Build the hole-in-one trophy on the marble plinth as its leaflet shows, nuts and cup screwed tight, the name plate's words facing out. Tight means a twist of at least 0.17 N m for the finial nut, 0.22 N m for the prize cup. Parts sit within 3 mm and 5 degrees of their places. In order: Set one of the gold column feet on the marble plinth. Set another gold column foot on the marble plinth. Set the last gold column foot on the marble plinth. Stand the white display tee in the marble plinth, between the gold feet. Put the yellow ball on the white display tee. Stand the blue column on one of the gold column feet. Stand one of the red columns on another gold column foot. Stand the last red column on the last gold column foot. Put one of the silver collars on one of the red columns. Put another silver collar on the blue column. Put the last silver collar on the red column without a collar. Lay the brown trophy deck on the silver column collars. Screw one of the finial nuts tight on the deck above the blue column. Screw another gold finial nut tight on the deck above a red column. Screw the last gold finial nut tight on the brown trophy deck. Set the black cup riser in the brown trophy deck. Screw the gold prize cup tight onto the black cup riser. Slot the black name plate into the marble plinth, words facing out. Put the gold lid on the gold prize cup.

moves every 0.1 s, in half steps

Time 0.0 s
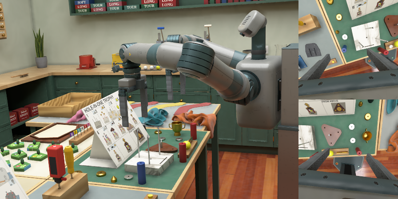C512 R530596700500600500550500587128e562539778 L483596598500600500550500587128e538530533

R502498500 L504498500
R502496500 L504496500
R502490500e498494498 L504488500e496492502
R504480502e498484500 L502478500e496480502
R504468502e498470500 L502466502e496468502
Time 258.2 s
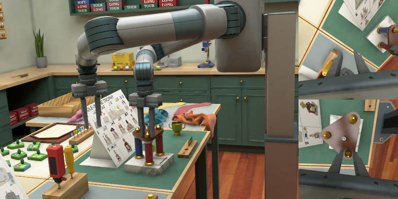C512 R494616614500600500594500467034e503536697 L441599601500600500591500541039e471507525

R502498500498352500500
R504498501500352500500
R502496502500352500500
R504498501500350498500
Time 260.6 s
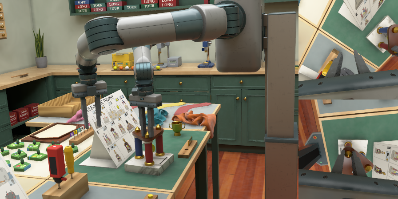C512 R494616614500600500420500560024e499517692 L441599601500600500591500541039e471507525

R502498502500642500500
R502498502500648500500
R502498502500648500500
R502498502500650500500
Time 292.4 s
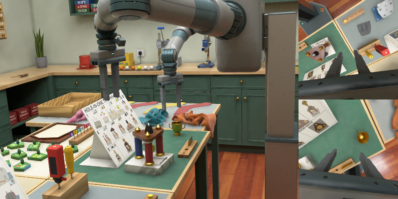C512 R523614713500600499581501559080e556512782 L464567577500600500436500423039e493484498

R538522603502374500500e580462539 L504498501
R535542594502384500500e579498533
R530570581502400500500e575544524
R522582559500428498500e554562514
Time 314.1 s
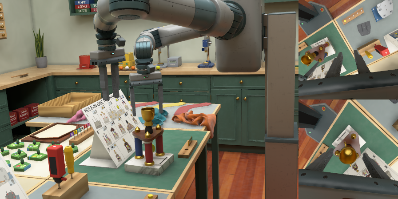C512 R495597628500600500402500481104e503524712 L464567577500600500436500423039e493483498

hold
R504498501500490502500
R502498500500452502500
R502498500500410500500
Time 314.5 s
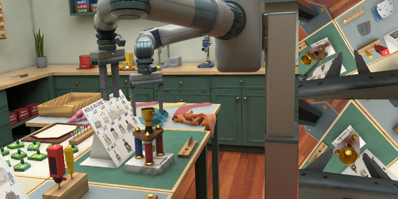C512 R495597628500600500405500469104e503523712 L464567577500600500436500423039e493483498

R502498500500376500500
R502498500500362500500
R504498503500358500500
R504498503500358500500
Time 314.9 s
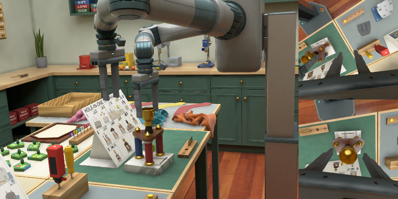C512 R495597628500600500451500413104e502520712 L464567577500600500436500423039e493483498

R504498501500356500500e495472495
R502498500500356500500
R504498501500356500500
R502498500500356500500
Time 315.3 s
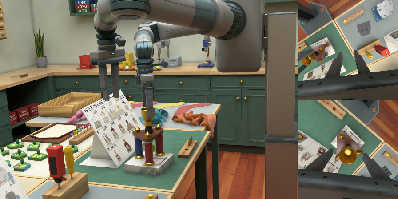C512 R495597628500600501527501404104e501515711 L464567577500600500436500423039e493483498

R504498503500356500500
R504498503500356498500
R504498503500358498500e497476495
R502498500500358500500
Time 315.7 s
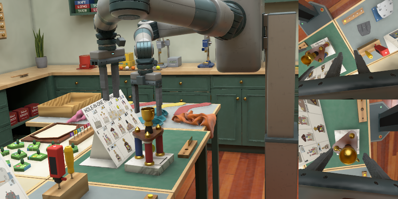C512 R495597628500600501587500451104e501512711 L464567577500600500436500423039e493483498

R502498500500356500500
R504498501500356500500
R502498500500356500500
R504498501500356498500
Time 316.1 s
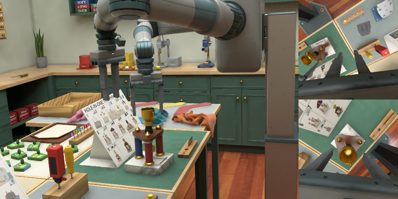C512 R495597628499600500596500527104e501509710 L464567577500600500436500423039e493483498

R504498503500356498500
R502498502500356500500
R502498502500358500500
R502498500500358500500e498482491
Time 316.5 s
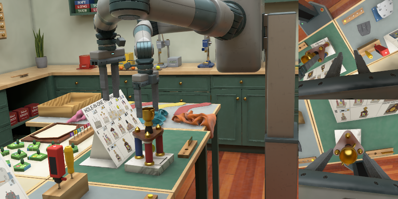C512 R495597628500600500549500587104e500507710 L464567577500600500436500423039e493483498

R504498501500356500500
R504498501500356500500
R504498501500356500500
R502498502500356500500
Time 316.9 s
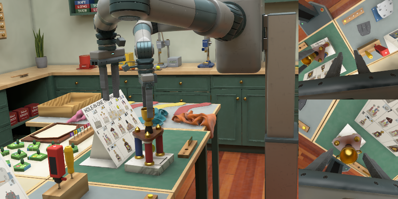C512 R495597628500600500473500596104e500504709 L464567576500600500436500423039e493484498

R502498502500356500500
R502498502500356500500e499488496
R502498500500356500500
R504498501500366500500
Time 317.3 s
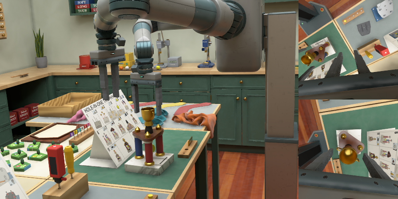C512 R495597628500600500413500549104e500502709 L464566577500600500436500423039e493483498

R504500501500404500500 L504500501
hold
hold
hold
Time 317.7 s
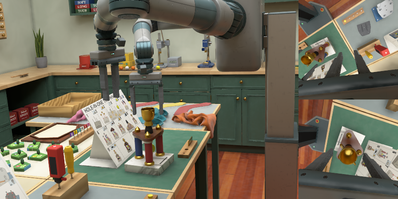C512 R495597628500600500402500518104e500501708 L464567577500600500436500423039e493482498

hold
R504498503500500500460
R504498503500500500460
R502498502500500500460
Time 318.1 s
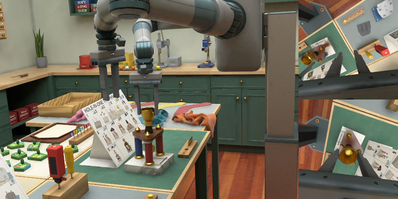C512 R495597628500600500402500518056e500501708 L464567577500600500436500423039e493482498

R502498500500500500460
R504498501500500500490
R502498500500528500490
R502498500500570500490
R502498500500610500500
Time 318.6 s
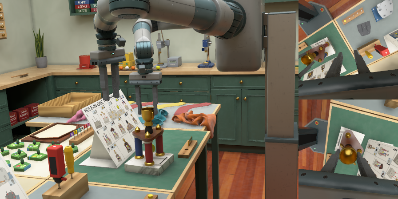C512 R495597628500600500405500530056e500502708 L464567577500600500436500423039e493482498

R502498500500632502500
R502498500500640502500e500510502
R504498501500642500500
R504498501500644500500
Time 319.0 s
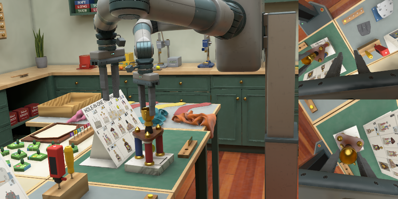C512 R495597628500600500449500586056e500503709 L464567577500600500436500423039e493483498

R504498501500644500500
R504498501500644500500
R504498501500644500500e500508500
R504498501500644500500
